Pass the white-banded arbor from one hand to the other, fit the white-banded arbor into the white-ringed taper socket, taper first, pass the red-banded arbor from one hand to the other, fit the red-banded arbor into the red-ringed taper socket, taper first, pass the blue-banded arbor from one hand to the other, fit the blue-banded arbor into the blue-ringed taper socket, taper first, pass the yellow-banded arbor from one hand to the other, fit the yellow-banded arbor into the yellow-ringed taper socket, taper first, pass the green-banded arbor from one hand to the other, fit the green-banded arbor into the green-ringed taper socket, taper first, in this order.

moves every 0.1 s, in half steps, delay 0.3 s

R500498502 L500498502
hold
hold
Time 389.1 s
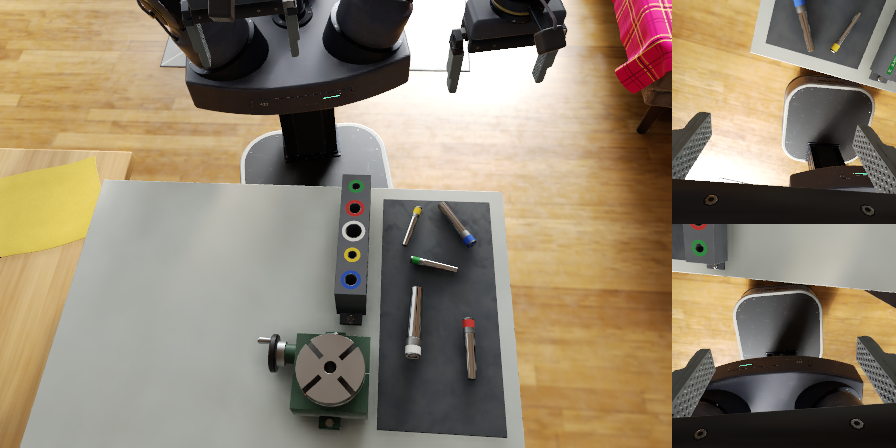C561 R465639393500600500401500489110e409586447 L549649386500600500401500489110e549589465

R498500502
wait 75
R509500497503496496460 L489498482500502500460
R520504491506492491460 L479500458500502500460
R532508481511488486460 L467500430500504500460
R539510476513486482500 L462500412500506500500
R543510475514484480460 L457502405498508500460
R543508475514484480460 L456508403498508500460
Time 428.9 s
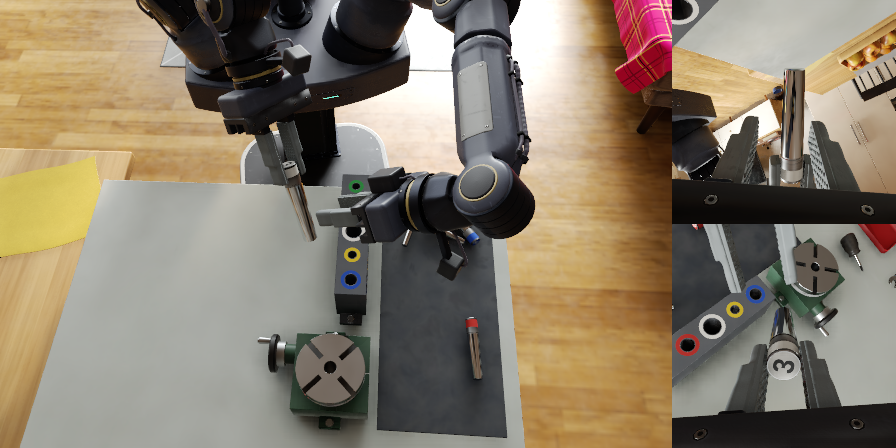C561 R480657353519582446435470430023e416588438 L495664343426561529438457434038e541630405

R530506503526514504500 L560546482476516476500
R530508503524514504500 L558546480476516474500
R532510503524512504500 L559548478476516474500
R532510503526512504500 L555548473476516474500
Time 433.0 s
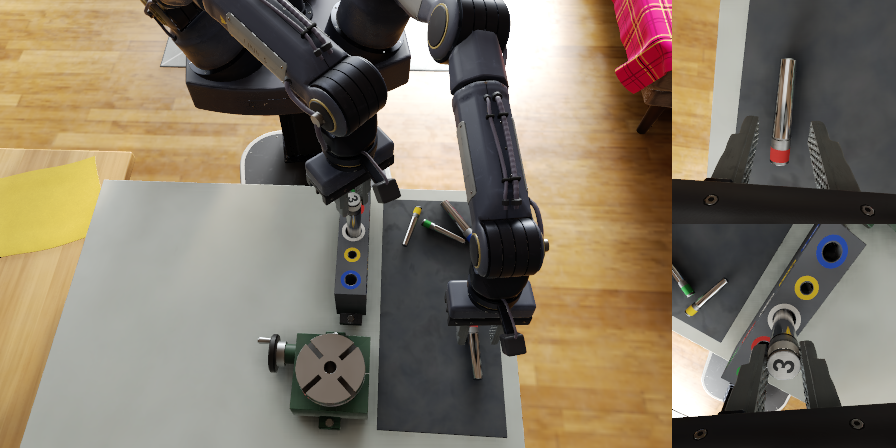C561 R499678355500600500418500443023e445607412 L545710313500599483400500500038e540637401

R498542502 L496516497
R498534502 L496510499
R498520502 L498502500
R498510502500500500510
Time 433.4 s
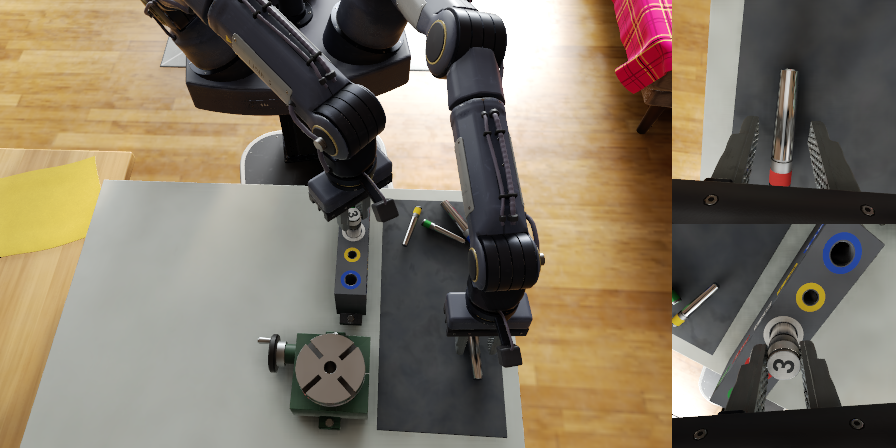C561 R498689355500600500418500443023e446609410 L545716311500599483400500501038e539643399

hold
hold
hold
hold
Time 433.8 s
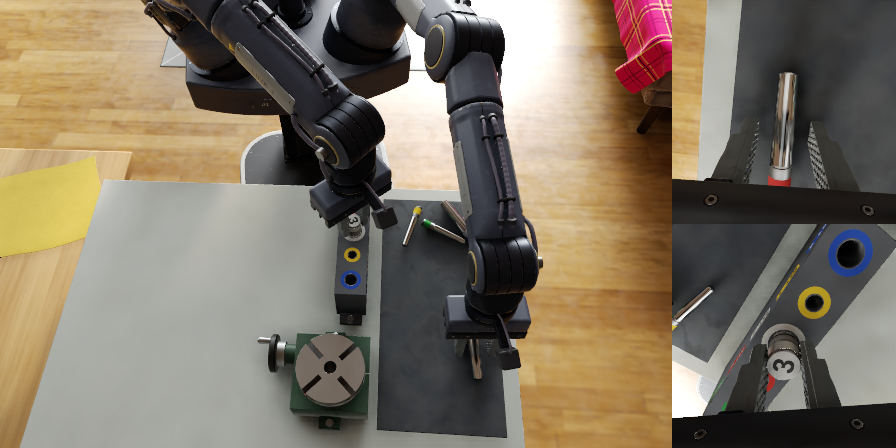C561 R499693355500600499418500443023e446610409 L544717311500598483400500501038e539644398

hold
hold
R500486502
R500472500
R500464500
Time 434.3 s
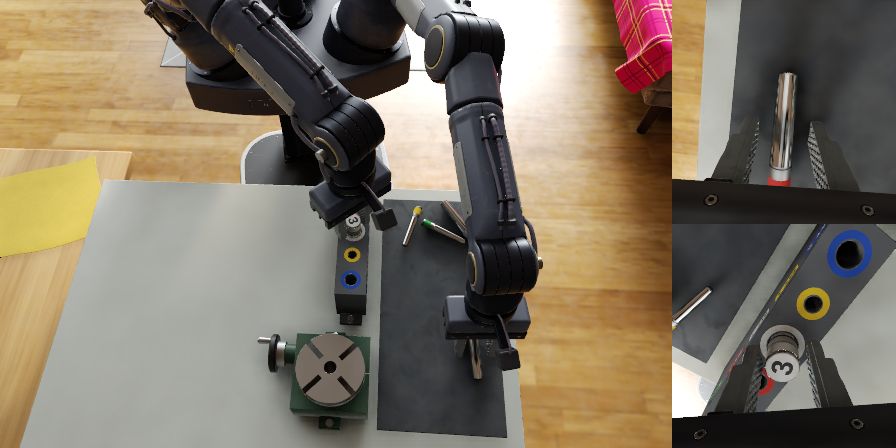C561 R498693354500600500418500443033e446611409 L544717311500598483400500501038e539644398

R500466502
R500478502
hold
hold
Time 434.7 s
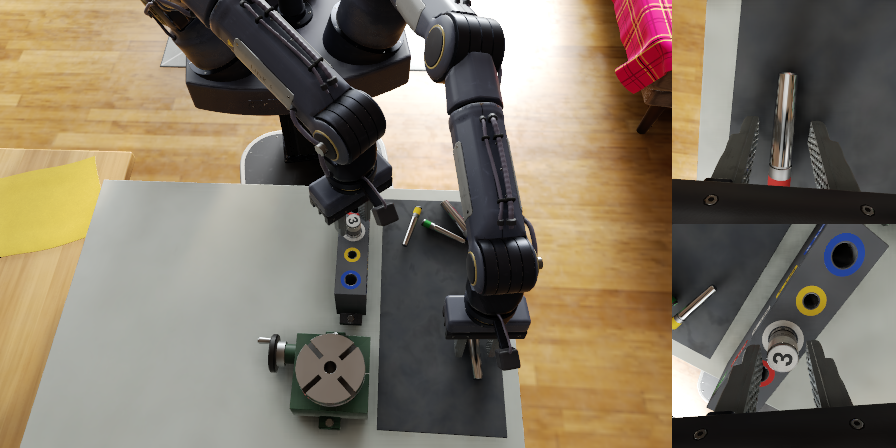C561 R499689354500600500418500443033e446610410 L544717311500598483400500501038e539644398

R498498502500500500476
hold
hold
hold
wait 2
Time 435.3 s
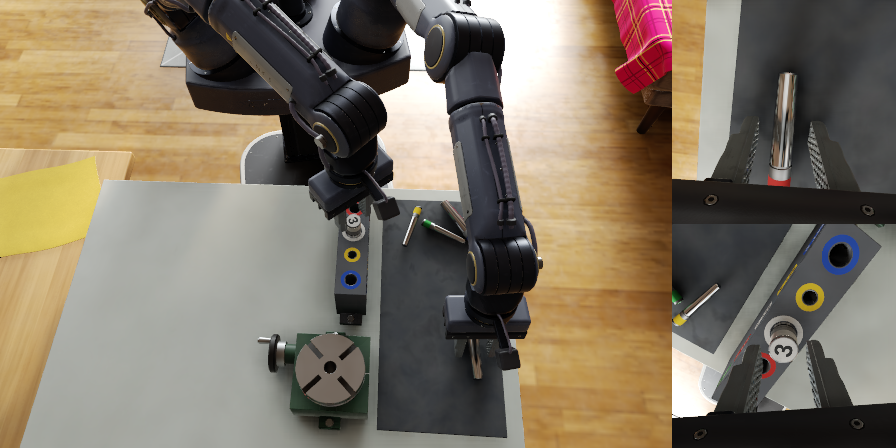C561 R499686354500600500418500443033e446609410 L544717311500598483400500501038e539644398

R498500502
R498506502
R500514502
R500518502
